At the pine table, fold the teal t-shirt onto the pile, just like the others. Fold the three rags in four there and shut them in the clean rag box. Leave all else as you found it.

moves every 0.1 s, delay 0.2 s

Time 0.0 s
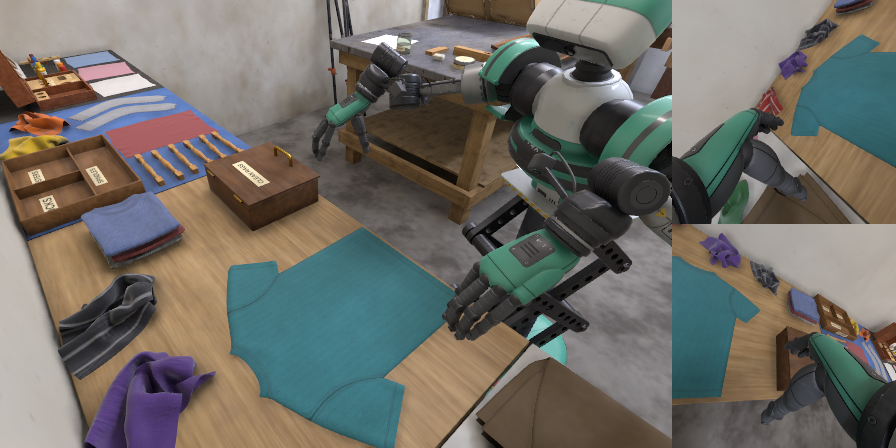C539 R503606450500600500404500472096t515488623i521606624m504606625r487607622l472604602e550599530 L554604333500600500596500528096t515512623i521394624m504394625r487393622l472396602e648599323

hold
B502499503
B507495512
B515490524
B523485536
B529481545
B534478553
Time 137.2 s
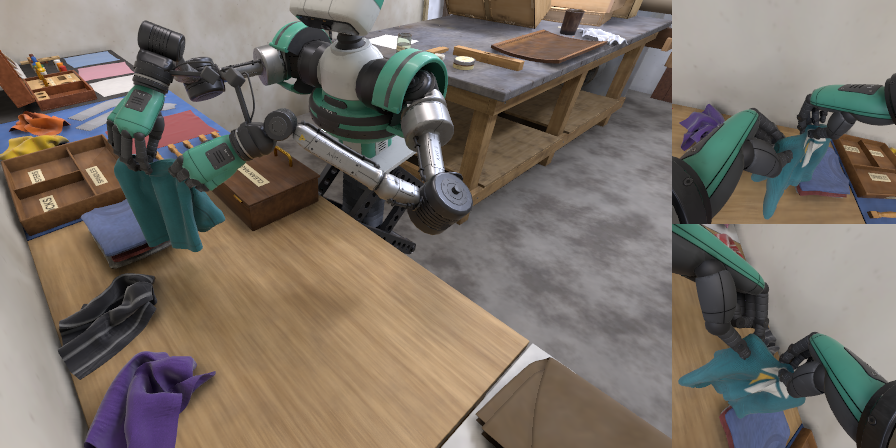C539 R411590407479598504481500402000t515550619i522561626m503559624r487554622l473557609e409582504 L426592403431556545554500584000t515460622i516442625m507455562r490457556l478458551e549605396

R496499503501498500500 L496500505501498500500
R491499507502495501500 L491500510502495501500
R484500511502492501500i497472487 L486500516502492502500
R481500513503490501500 L482501520503490502500
R479500514504489501500 L480501522504489502500
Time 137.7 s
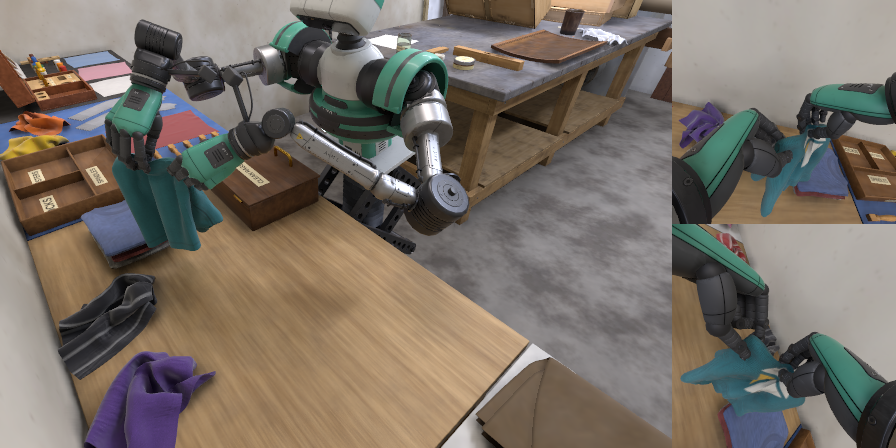C539 R409589409478598505484501401000t515550619i522561626m503559624r487554622l473557609e409582505 L424592405429555544552499586000t515460622i516442625m507455562r490457556l478458551e547606397

R479500514504488502500t506530480l500499500 L480501521504488502500
R480500513504488502500 L480501521504488502500i509542473
R481500513504489501500 L480501520503489502500e467504511
R481499513503489501500 L480500520503489502500
R481499513503488501500 L481500520504489502500
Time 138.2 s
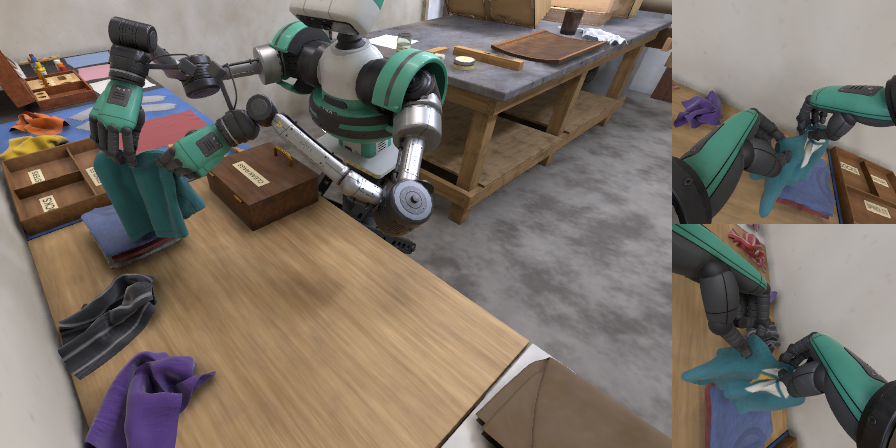C539 R398590415474596506504507400000t515550620i523561626m503559624r487554622l473556609e405582510 L413593415419550532534495594000t514459622i516442625m507455562r490457556l478458551e531611401

R481499513504488502500 L481500520504489502500
R482500513504489502500 L480500520504489502500
R482499512505490502500 L481499519505489502500e468498519
R482499511507490502500 L481499519507489502500e471497520
R484499510508490502500 L481500518508490503500i509543472e473498521
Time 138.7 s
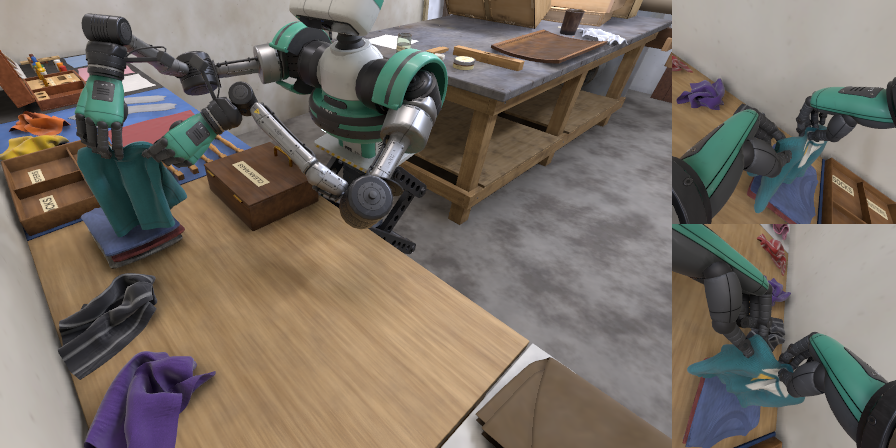C539 R387590422470595507524514404000t515550620i523561626m503559624r487554622l473556609e404581513 L402593425413545518515489598000t514459622i516441625m507455562r490457556l478458551e513613409

R484500510508491503500 L482499517508491503500
R484500510508491503500 L482500517508491503500t508463477
R484499509509491503500 L481499517509491503500
R485499509509490503500 L481500516509491503500e479490520
R485499510509490504500 L482499516509490503500e480483515
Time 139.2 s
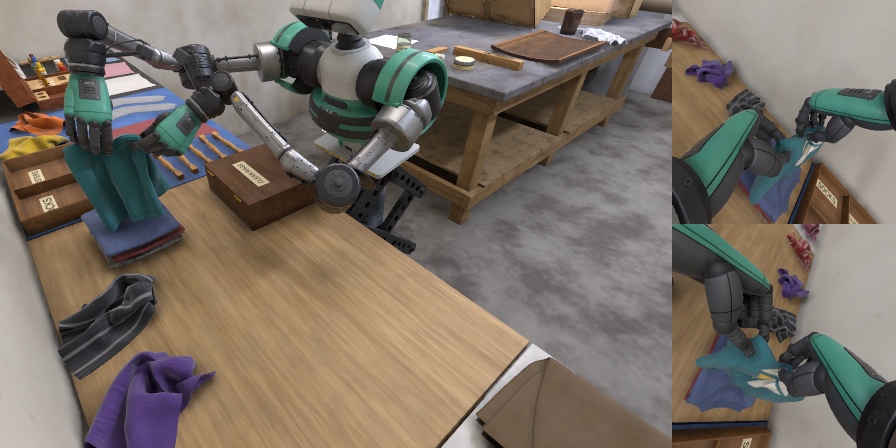C539 R377590427463592514539529413000t515550620i523561626m503559624r487554622l473556609e405576511 L391593433408539507497476597000t513458622i516441625m507455562r490457556l478458551e498612420

R485500511509491504500 L482499517509491504500e480480515
R484500512508492503500 L481500518509491503500e481482517
R484501513509493504500 L481501518509493504500e483483517
R483503514510494505500 L481503519510495504500e486485516
R483505515511495505500 L481504519511496505500e488488516
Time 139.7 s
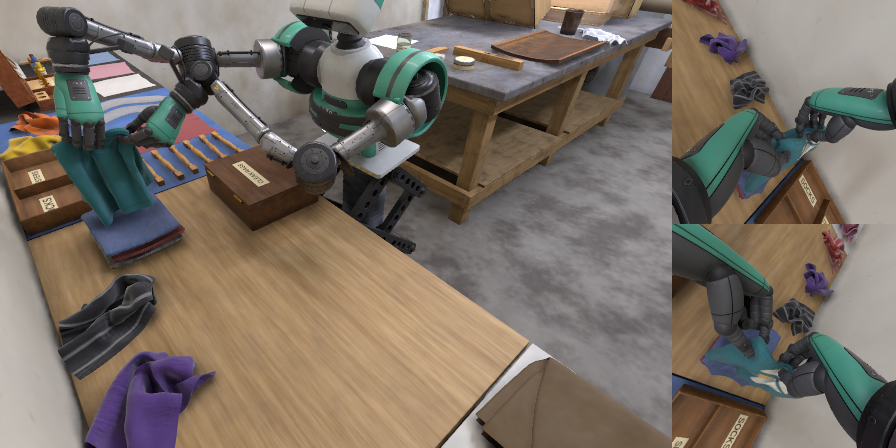C539 R368590433454586521551545426000t515550620i523561626m503559624r487554622l473556609e408570507 L380593442405532497483460590000t512458622i516441625m507455562r490457556l478458551e487604430

R484507515511496505500 L482506519511496505500e489496522
R487508513509497505500 L485506515509497505500e492505524
R491506510506498503500 L489504511506498504500e495509522
R495503506503499502500 L495502506e498506513
Le499502505
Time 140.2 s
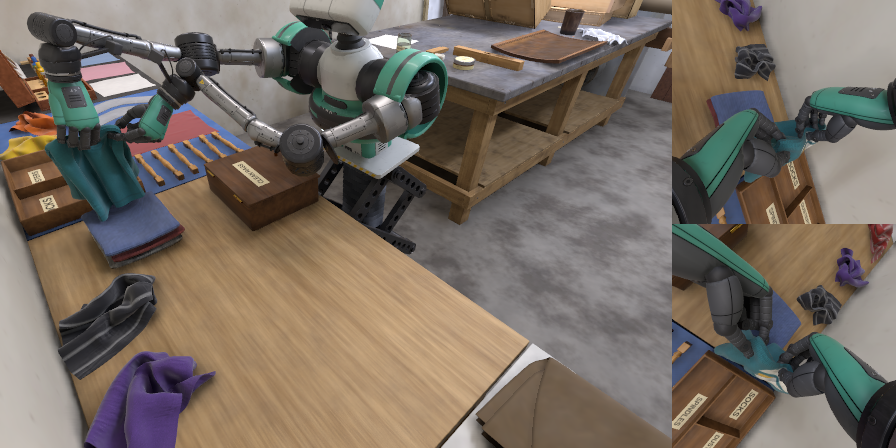C539 R360592440445577531551561440000t515550619i523561626m503559624r487554622l473556609e409567505 L371595450403525494480444580000t511458622i516441625m507455562r490457556l478458551e480600440

L501499500500500500500
hold
hold
hold
L500498500
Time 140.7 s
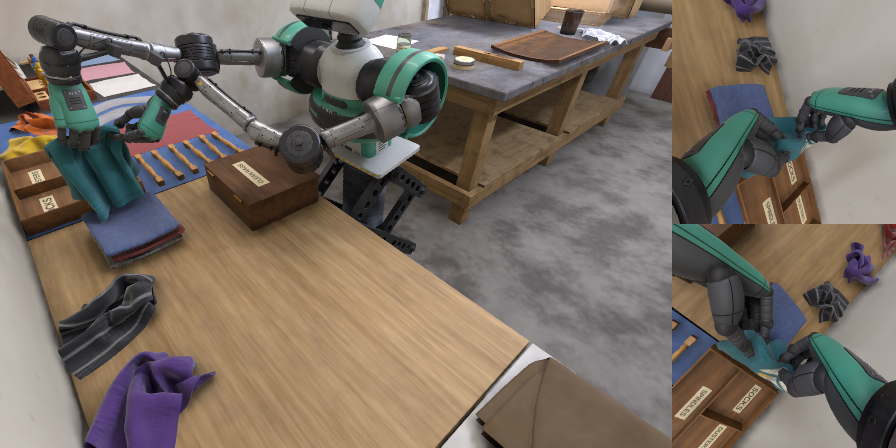C539 R358593442442575533551564443000t515550619i523561626m503559624r487554622l473556609e409568505 L369596452403523494481440578000t511458622i516441625m507455562r490457556l478458551e480602444

hold
hold
hold
hold
hold
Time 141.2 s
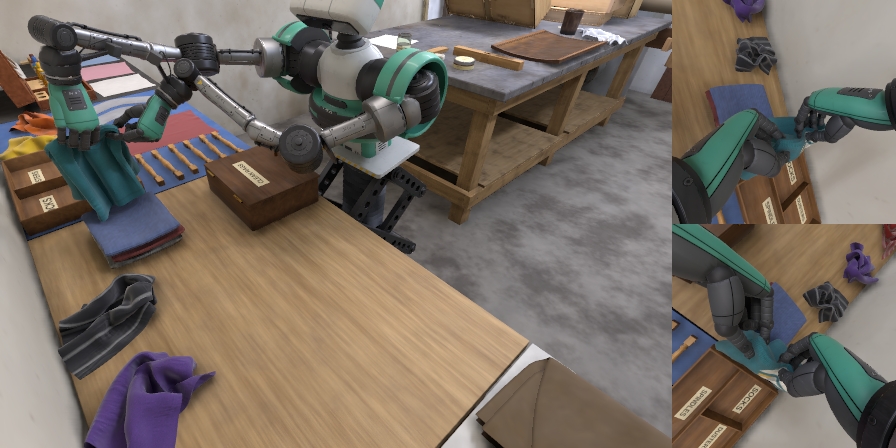C539 R358593442443575533551564443000t515550619i523561626m503559624r487554622l473556609e409568505 L368596452403523494481440578000t511458622i516441625m507455562r490457556l478458551e480601444

hold
hold
hold
hold
hold
hold
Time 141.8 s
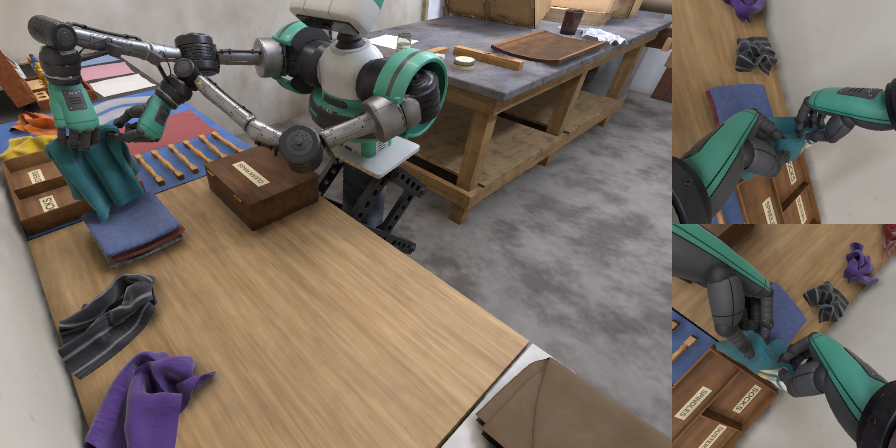C539 R358593442443575533551564443000t515550619i523561626m503559624r487554622l473556609e409568505 L368596452403523494481440578000t511458622i516441625m507455562r490457556l478458551e480601444

hold
R499500502500502499500 L500499501500502500500
R497500504500505499500 L500499502499505500500e502499492
R495500506499508499500 L499500503499508500500e503496486
R494499508499509500500 L498500504499510500500e504494483
R493499509499511500500 L498500504499511499500e504492482
R493499510499511499500 L498500504498511499500e504491482
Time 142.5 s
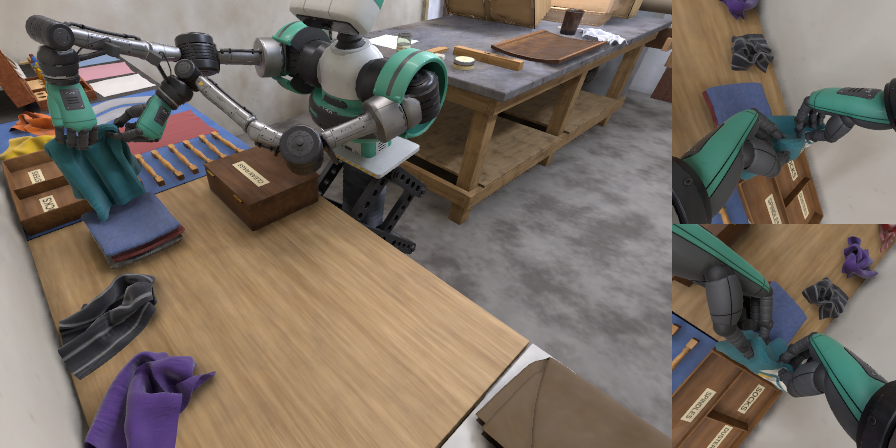C539 R357594443446576536548563439000t515550619i523561626m503559624r487554622l473556609e409567505 L368596453403523500486441580000t511458622i516441625m507455562r490457556l478458551e481601441

R494499509499511499500 L497500504498511499500e505490483
R494499509499511500500 L497500504498512499500e504488484
R493499509498511500500 L497499503498512499500e504487485
R493500510498511499500 L497500503498511499500e504487487
R493499510498511499500 L496500503498511499500e503486488
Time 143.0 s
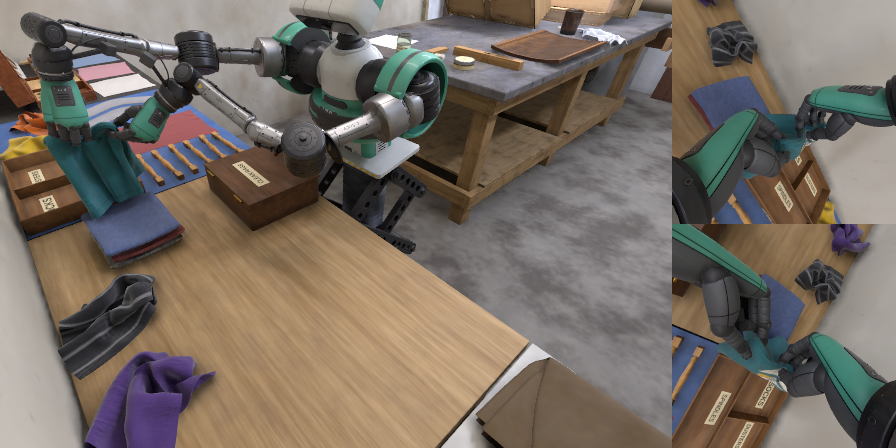C539 R353594448454577544537562430000t515550620i523561626m503559624r487554622l473556609e409566506 L366596456404525516500443582000t511458622i516441625m507455562r490457556l478458551e483595432

R494499510498510500500 L496499503498511499500e503486489
R495499508498508500500 L497499502498509499500e503489492
R496499506499506500500 L498499502499506500500
L500500501499503500500e501495497
R500500501500501500500
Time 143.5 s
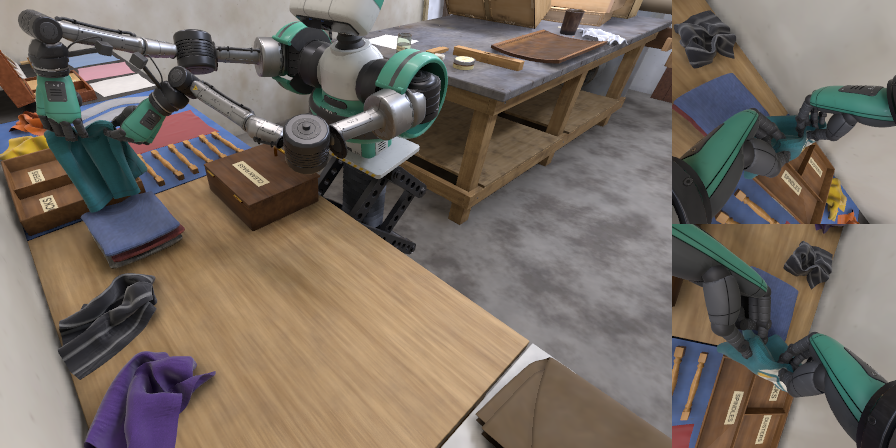C539 R350594453464579549523559422000t515550620i523561626m503559624r487554622l473556609e407566509 L364596458410527534515446583000t512458622i516441625m507455562r490457556l478458551e484589426

L501499500500501500500
hold
hold
hold
hold
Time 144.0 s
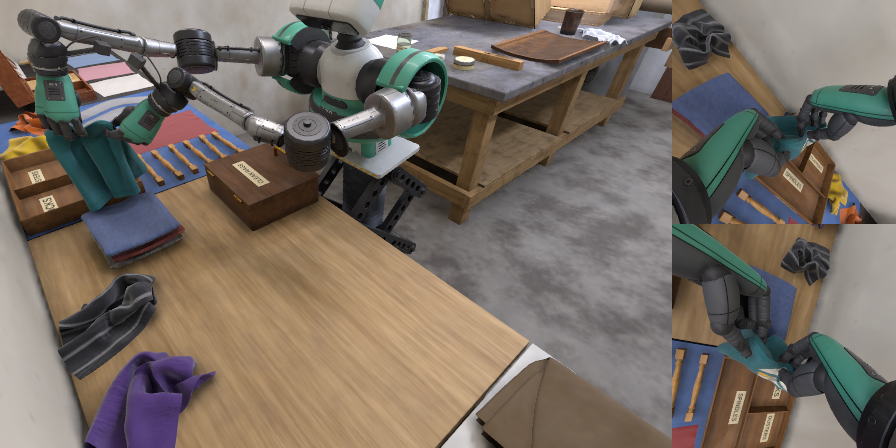C539 R349594454467580550520558421000t515550620i523561626m503559624r487554622l473556609e407566509 L364596458412528538519447583000t512458622i516442625m507455562r490457556l478458551e485588426

L500499500
hold
hold
hold
hold
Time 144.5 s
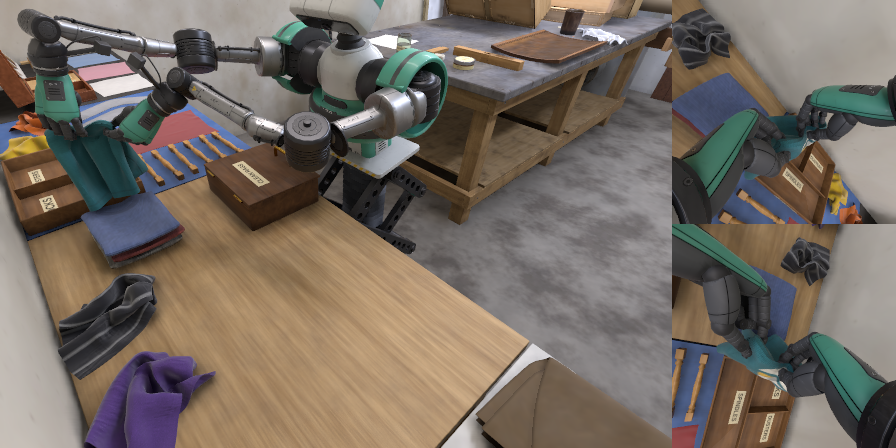C539 R349594454467580550520558421000t515550620i523561626m503559624r487554622l473556609e407566509 L364596458412528538519447583000t512458622i516442625m507455562r490457556l478458551e485587426

hold
hold
hold
hold
hold
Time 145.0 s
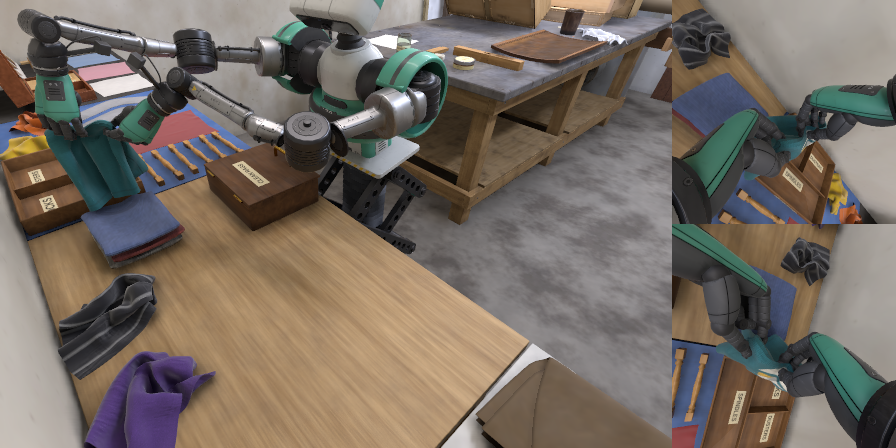C539 R349594454467580550520558421000t515550620i523561626m503559624r487554622l473556609e407566509 L364596458412527538519447583000t512458622i516442625m507455562r490457556l478458551e485587426

hold
hold
hold
hold
hold
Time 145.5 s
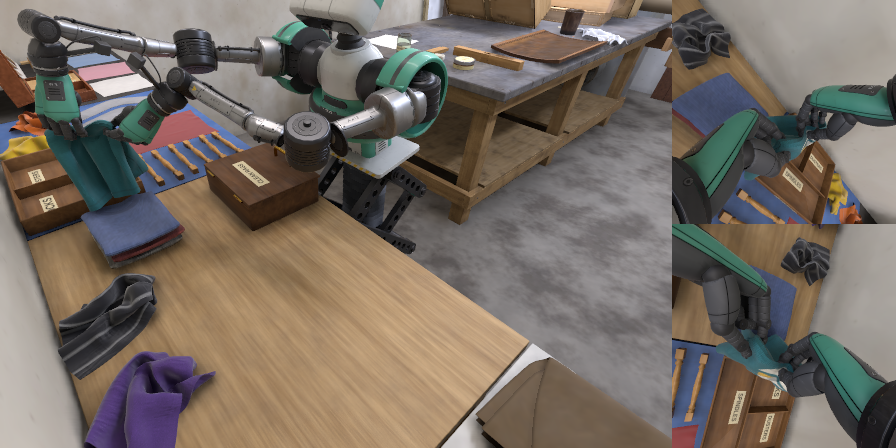C539 R349594454467580550520558421000t515550620i523561626m503559624r487554622l473556609e407566509 L364596458412527538519447583000t512458622i516442625m507455562r490457556l478458551e485587426

R501505500 L501505501500500499500
R501511500499500500500 L501511500e501498498
R501516500499499500500 L501517500499500498500e502494496
R502518498 L501518499499500498500e501493496
R504515496500498500500 L503515497500498498500e502498497
R507509494500496500500 L506509494500497499500e503501496
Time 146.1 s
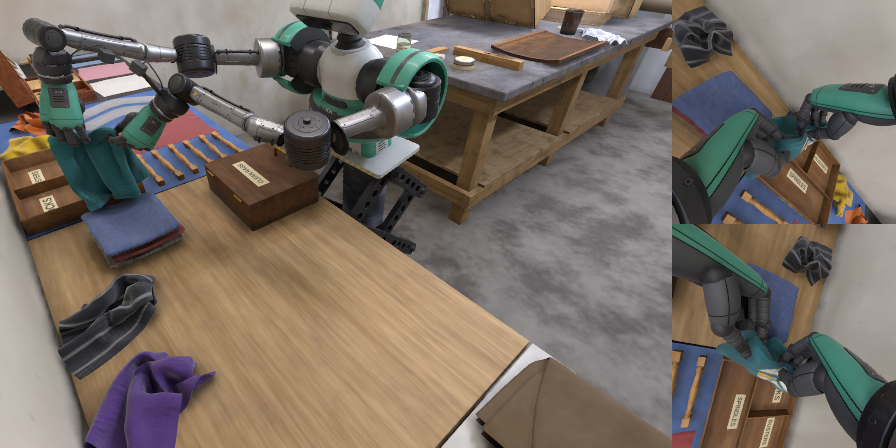C539 R350599454466580549521557421000t515550620i523561626m503559624r487554622l473556609e405570511 L364601459412530537518447583000t512458622i516442625m507455562r490457556l478458551e485586425

R511505490500495500500 L510505492500496499500
R514504486500494500500 L513504489500495500500e506509492
R516502482500494500500 L515502486500494500500e509515491
R517502481500494500500 L517502484500494500500e510519491
R517503481500494500500 L516502485500494500500e510519493
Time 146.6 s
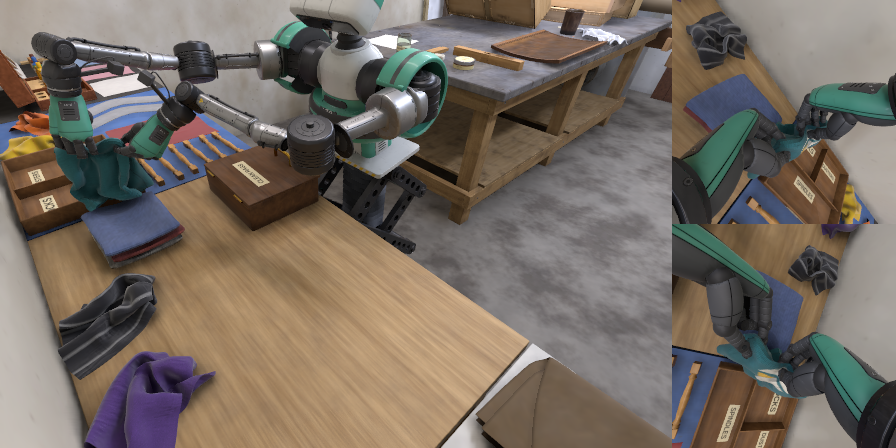C539 R355603449462580546527557422000t515550620i523561626m503559624r487554622l473556609e405574512 L369605454410531531511447584000t512458622i516441625m507455562r490457556l478458551e487588422

R516504482500494500500 L514504487500494500500e508520496
R515505484499494500500 L513505489500494500500e507520498
R514507485499493500500 L512507490500493501500e507521500
R513508486500493500500 L511507490500493501500e506521503
R513510486500493500500 L511509490500493500500e506521504
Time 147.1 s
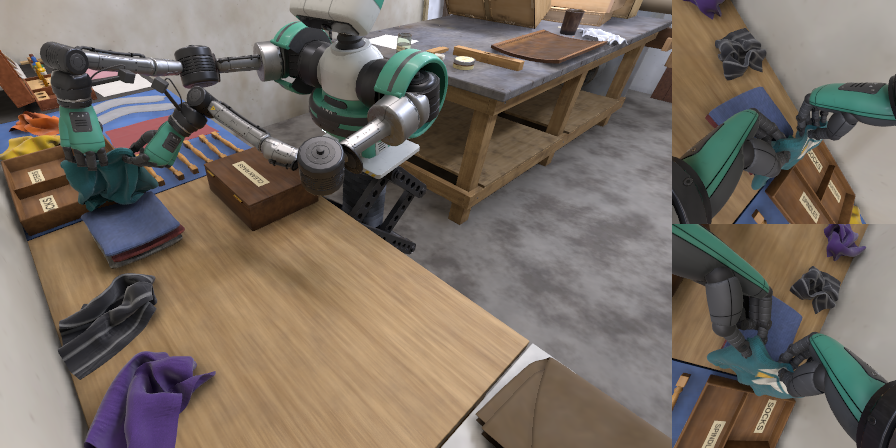C539 R363606439457580541535557426000t515550619i523561626m503559624r487554622l473556609e407575508 L377608446407531521501447585000t512458622i516441625m507455562r490457556l478458551e492598419

R513511486500493500500 L511510490500493500500e506521505
R513512487500493500500 L510511490500493501500e507522507
R512511487500494500500 L510511491500493501500e507521508
R511512488499494500500 L510512491500494500500e507519507
R511513488499495499500 L510513491499495499500e507515503
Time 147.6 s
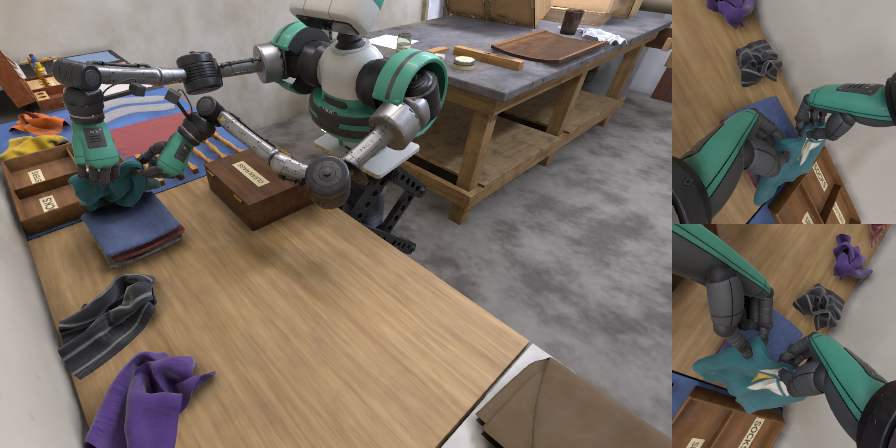C539 R370611432452580535545557431000t515550619i523561626m503559624r487554622l473556609e409578505 L382614441405531509490447584000t511458622i516441625m507455562r490457556l478458551e496609421

R511514488499495499500 L509514491499495499500
R510515489499496499500 L509514491499495500500e508513502
R510515490499496500500 L509514491499495500500e509516506
R510515490499496500500 L509516492499496499500
R509515490499496499500 L508516493499496499500
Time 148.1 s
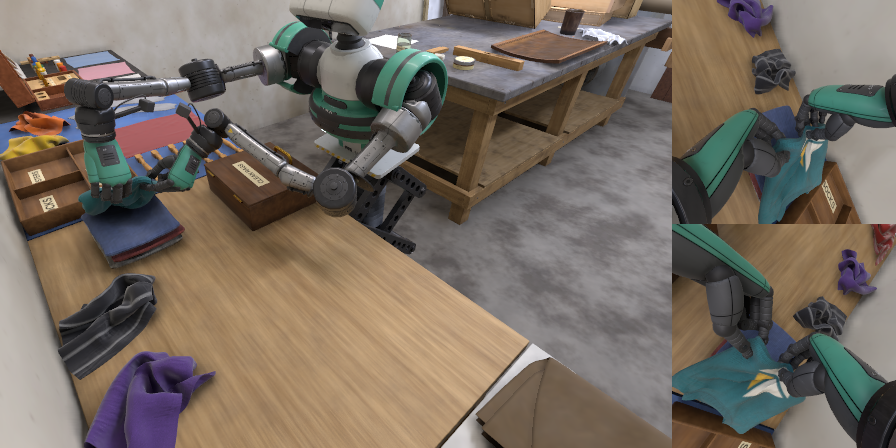C539 R375618426450581530551556434000t515550619i523561626m503559624r487554622l473556609e410582502 L387620436405532500483448583000t511458622i516441625m507455562r490457556l478458551e499617423

R507514492499496499500 L506514494499496500500
R505510494 L504510495499497500500
R503505498 L502505497
hold
hold
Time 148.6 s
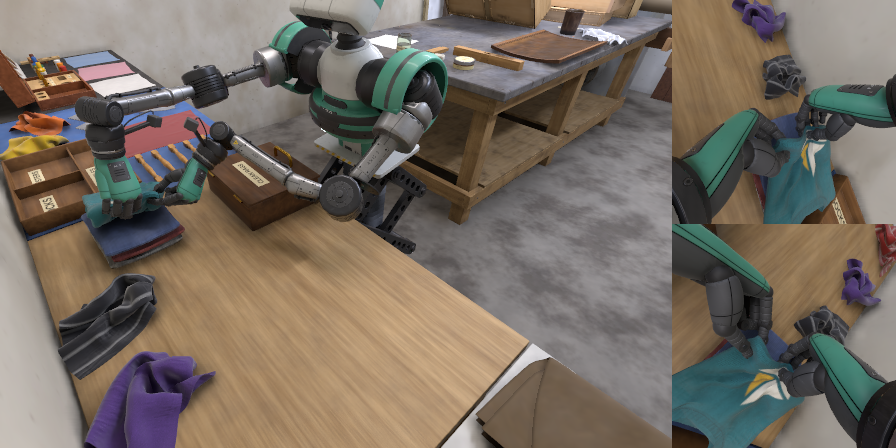C539 R380625421449582526555554437000t515550619i523561626m503559624r487554622l473556609e412586500 L391628432406533493477449583000t511458622i516441625m507455562r490457556l478458551e503622425

L501499501
hold
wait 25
R501502498500499500500 L501502498
R502505495 L502504495499501499500
R503508493500498500500 L503507493499503499500
